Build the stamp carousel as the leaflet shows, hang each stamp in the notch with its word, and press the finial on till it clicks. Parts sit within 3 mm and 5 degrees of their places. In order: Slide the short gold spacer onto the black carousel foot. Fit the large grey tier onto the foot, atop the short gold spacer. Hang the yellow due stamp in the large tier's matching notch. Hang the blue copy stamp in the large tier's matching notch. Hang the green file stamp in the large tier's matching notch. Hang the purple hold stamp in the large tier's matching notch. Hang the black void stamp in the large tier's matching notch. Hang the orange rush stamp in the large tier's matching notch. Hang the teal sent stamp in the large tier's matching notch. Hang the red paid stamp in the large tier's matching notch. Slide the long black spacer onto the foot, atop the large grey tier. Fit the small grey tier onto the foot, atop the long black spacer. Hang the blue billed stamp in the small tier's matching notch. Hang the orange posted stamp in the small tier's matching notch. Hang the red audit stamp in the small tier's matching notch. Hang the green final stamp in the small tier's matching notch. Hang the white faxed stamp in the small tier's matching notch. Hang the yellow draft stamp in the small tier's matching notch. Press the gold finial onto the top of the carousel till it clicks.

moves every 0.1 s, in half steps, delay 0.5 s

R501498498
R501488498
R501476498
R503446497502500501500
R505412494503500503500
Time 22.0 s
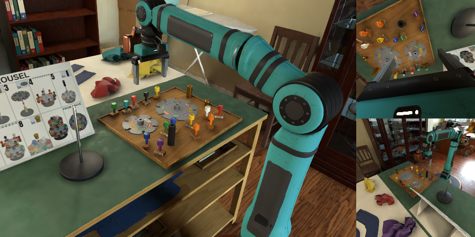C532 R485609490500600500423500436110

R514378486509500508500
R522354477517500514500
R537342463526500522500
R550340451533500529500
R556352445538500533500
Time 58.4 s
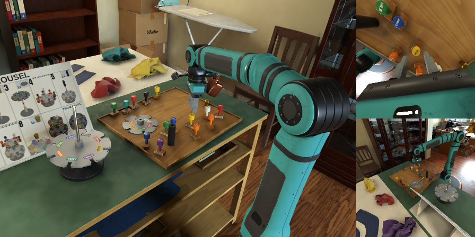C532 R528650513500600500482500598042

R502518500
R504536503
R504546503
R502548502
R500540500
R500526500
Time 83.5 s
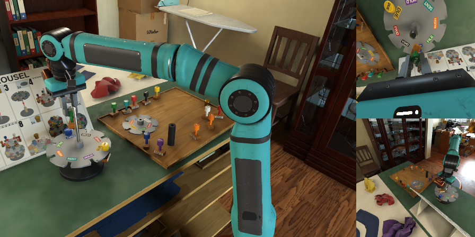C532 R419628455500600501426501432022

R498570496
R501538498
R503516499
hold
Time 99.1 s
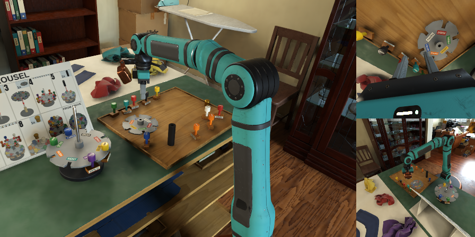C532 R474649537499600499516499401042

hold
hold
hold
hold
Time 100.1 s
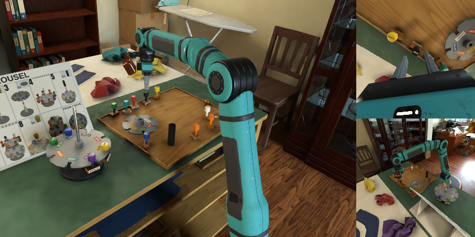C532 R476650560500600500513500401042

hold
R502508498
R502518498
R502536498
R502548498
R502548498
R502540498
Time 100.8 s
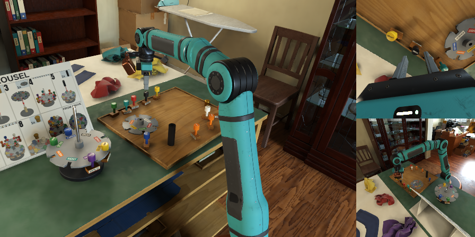C532 R475650559500600500513500401042

R502526498
hold
R500506498
hold
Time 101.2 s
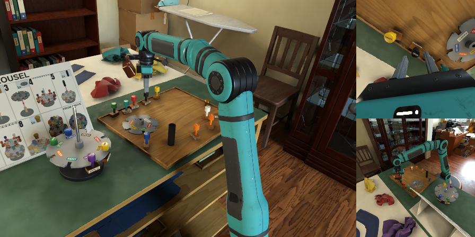C532 R475655559500600500513500401042

R500498498500500500460
R500498498500500500460
R500498498500500500466
hold
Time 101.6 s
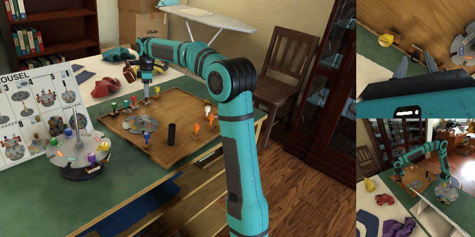C532 R476661560500600500513500401042

hold
hold
R500484498
R500466498
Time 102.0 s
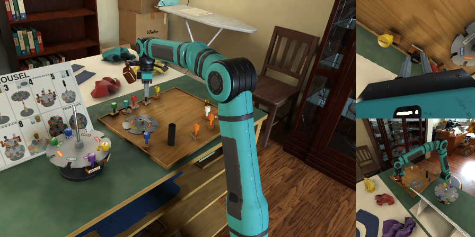C532 R476661560500600500513500401023

R501430496
R497400492500496500500
R489380474500484500500
R476378452500468500500
R460404419500444500500
R446440391500424500500
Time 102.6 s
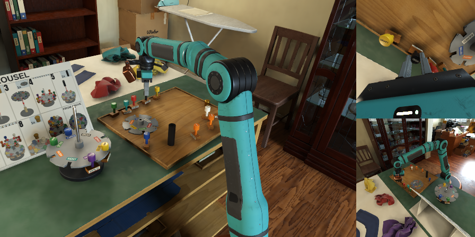C532 R476659560500600500513500401022

R434478370500408500500
R430500358500400500500
R427514355499396502500
R426518352499394502500
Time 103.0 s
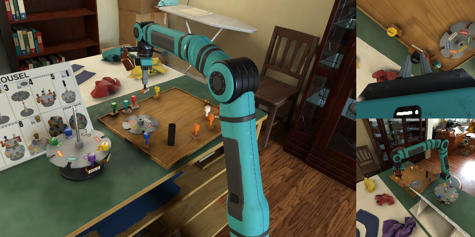C532 R474641556500600500523500403022

R428520351497394500500
R426522351497394500500
R426522351500394500500
R427522352498394501500
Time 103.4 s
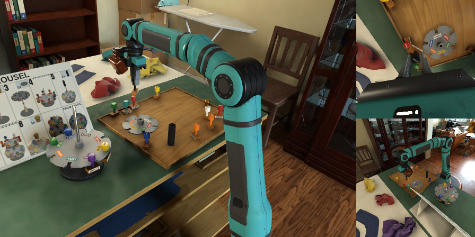C532 R464637536500600501566500424022

R426520352498394500500
R427520354498396500500
R431520364498402500500
R440518377500412502500
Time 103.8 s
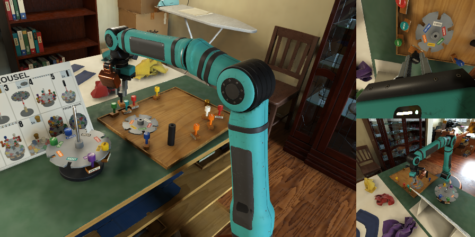C532 R452641513500600500596500473022

R455514404499430502500
R468508431499450502500
R482504462
hold
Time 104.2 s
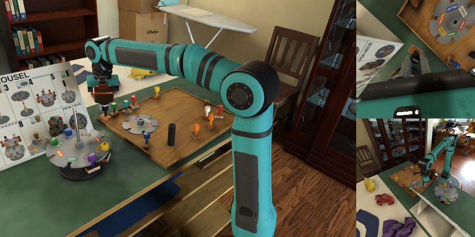C532 R440644490500600500596500529022

hold
hold
hold
hold
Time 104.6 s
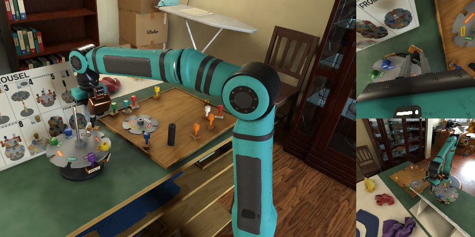C532 R433647475500600501578500562022

hold
R504496501
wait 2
R504502493500498500500
R504508483
R503510471
R503510463
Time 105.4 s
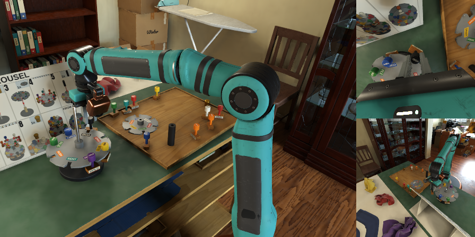C532 R432647474500600500576500565022

R500508460
R500506460
R500508469
R501508480
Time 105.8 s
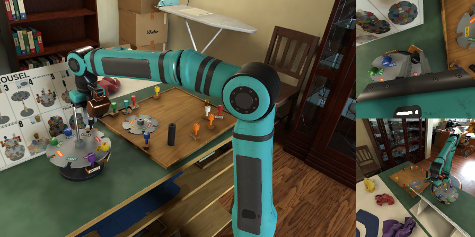C532 R432648473500600500576500565022

R502506489
hold
hold
hold
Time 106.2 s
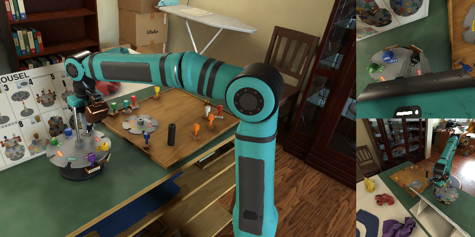C532 R432650467500600500576500565022

R503498500500500500520
hold
hold
hold
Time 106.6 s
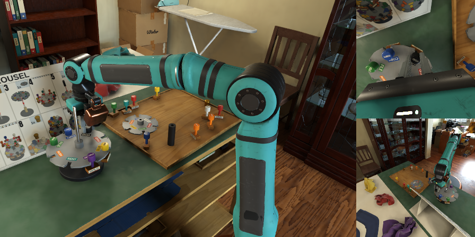C532 R432651465500600500576500565022

hold
hold
R503482500
R504466501
R520446507500504500500
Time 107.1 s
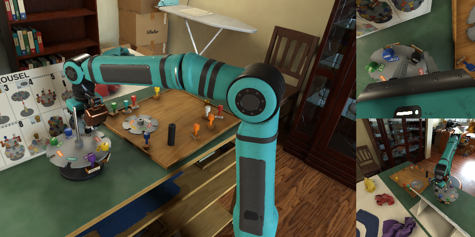C532 R432651465500600500576500565042

R539436515500510500500
R578448532500518500500
R611470545500526500500
R639492559500534500500
R654504564500538500500
R662510567500540500500
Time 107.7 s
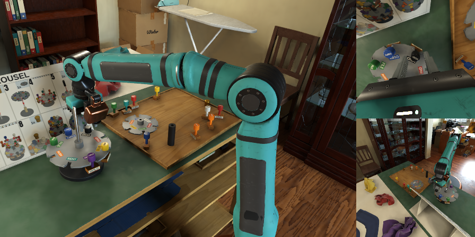C532 R432648465500600500576500565042

R665512567500540500500
R665512568501540498500
R665512568501540498500
R666512569503540499500
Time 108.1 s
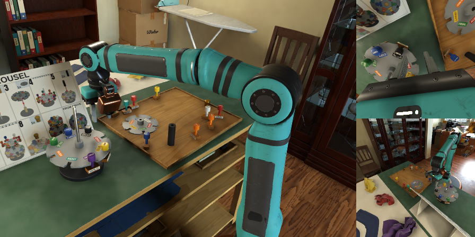C532 R446642471500600500583500556042

R665512569503542499500
R666512568502540499500
R665512568500540498500
R666514568500540498500
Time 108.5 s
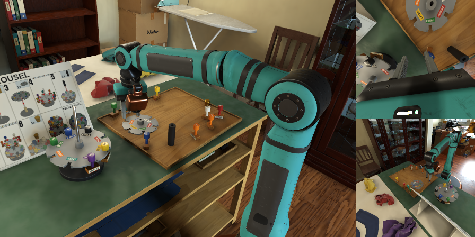C532 R471644482499600499593501536042

R666514569500542498500
R665512568502542498500
R663512569502540498500
R655512564502538498500
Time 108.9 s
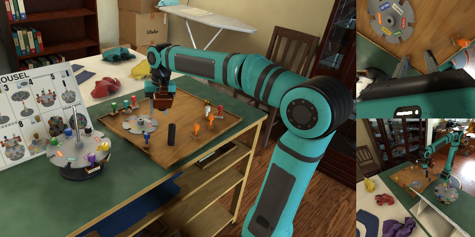C532 R497646493499600500599501515042

R640512559500534498500
R611508546500528498500
R579504534502520498500
R546502517
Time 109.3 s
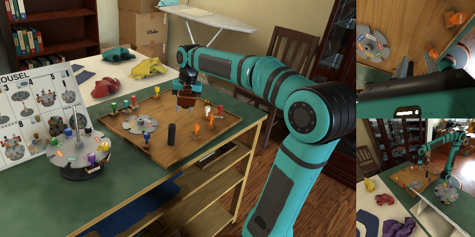C532 R522648504499600499600501493042

R523500508
hold
hold
hold
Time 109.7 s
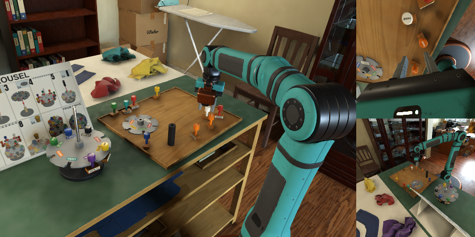C532 R544650513498600499597501474042

hold
hold
R499498498
R497498497
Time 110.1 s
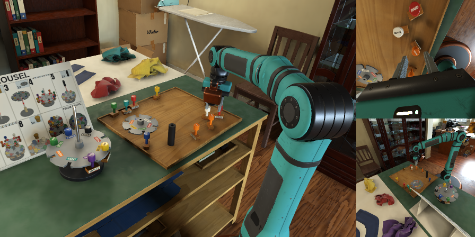C532 R550651516499600500595501470042

hold
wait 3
R501506497
R501518496
R501534496
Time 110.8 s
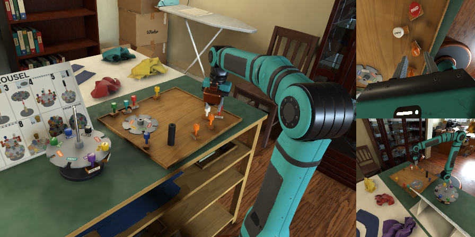C532 R550651516500600500595500470042

R499546496
R499546498
R499540498
R501526497
R501514497
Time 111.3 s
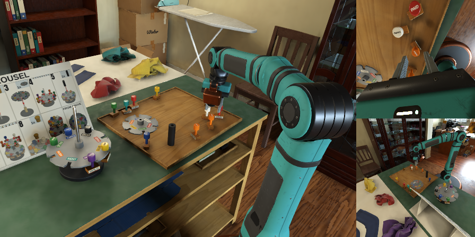C532 R550652516500600500595500470042

hold
hold
hold
R499498498500500500460
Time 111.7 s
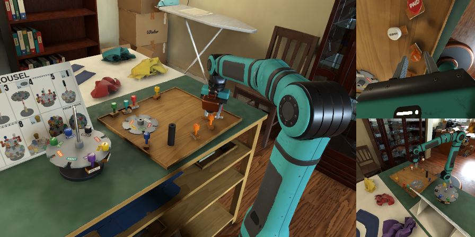C532 R550659516500600500595500470042

R499498498500500500460
R499498498500500500473
hold
hold
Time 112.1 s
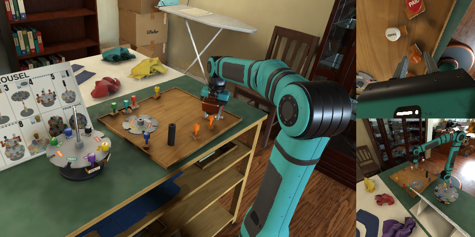C532 R550661515500600500595500470042

hold
R499484498
R497468497500502500500
R478452490500508500500
R454444481500518500500
R413450467500532500500
R380458456500546500500
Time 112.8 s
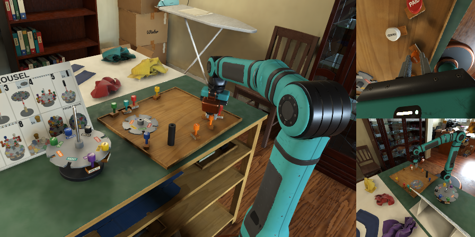C532 R550661515500600500595500470022

R353466445500556500500
R341468441501562502500
R335468439499564503500
R333470437500566503500
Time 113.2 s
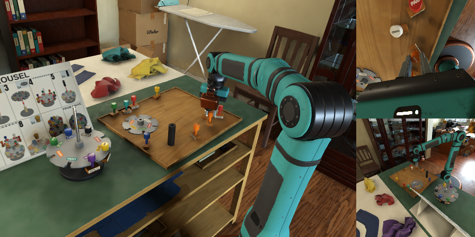C532 R547655515500600500594500466022

R332468438500566503500
R331470437500566503500
R331470438500564503500
R332470438499564502500
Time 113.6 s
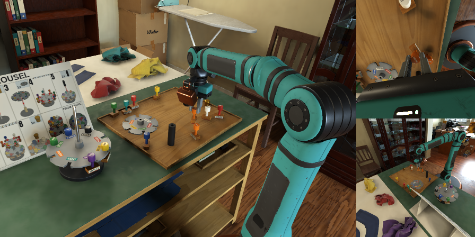C532 R527650508501600500582499442022

R331470437499564502500
R332470439499566502500
R333470437499566502500
R332470438500566502500
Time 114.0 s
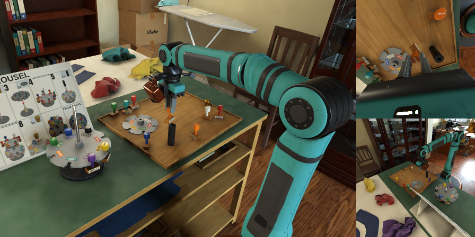C532 R501645498501600501556500417022

R332470438500566502500
R332470438500566502500
R333470439500566502500
R332470438500564502500
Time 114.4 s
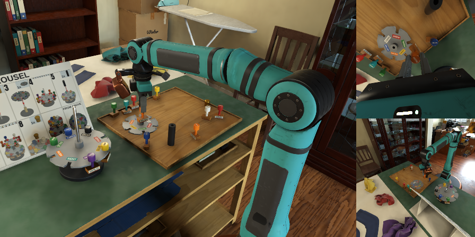C532 R475641489501600500525500403022

R334470433500566502500
R339470426501566502500
R350470408499568503500
R368468389499568503500
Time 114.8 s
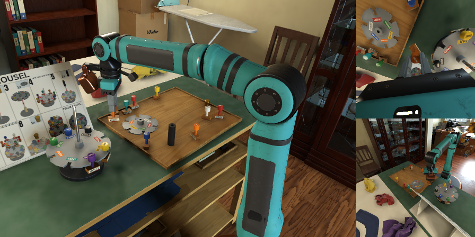C532 R449636480501600500489500401022

R400468366499568503500
R434468347498568501500
R474472339499566501500
R503482341499562501500
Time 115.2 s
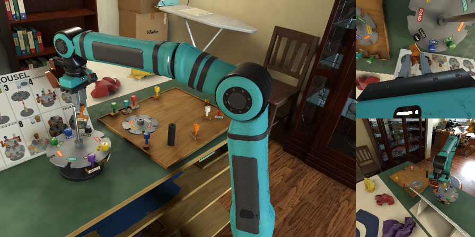C532 R422632470501600501455501411022

R522514364500552500500
R526552391500542500500
R519594429498528499500
R514616460
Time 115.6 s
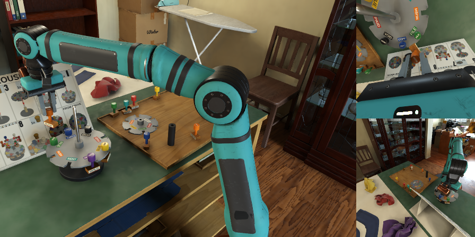C532 R404627451500600501426500433022

R508606481
R505580493
R505544498
hold
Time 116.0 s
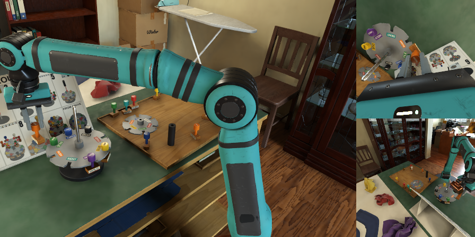C532 R405628428500600501409500458022

hold
hold
hold
hold
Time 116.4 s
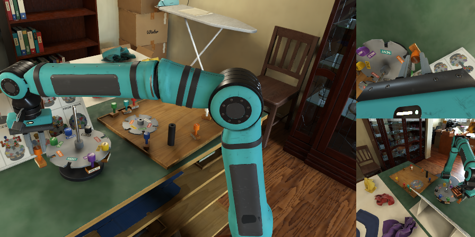C532 R406645423501600500406500465022

hold
hold
R504496501
hold
R504496501500502500500
R504496500
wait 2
R511500506
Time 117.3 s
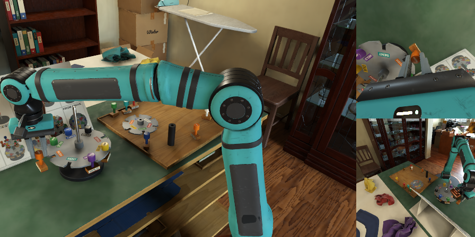C532 R406648423500600500407500464022

R517504513
R525506520
R530506524
R533506525
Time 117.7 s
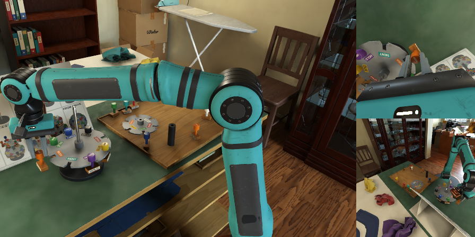C532 R407647423500600500406500465022

R533506525
R527508520
R519508513
R511506506
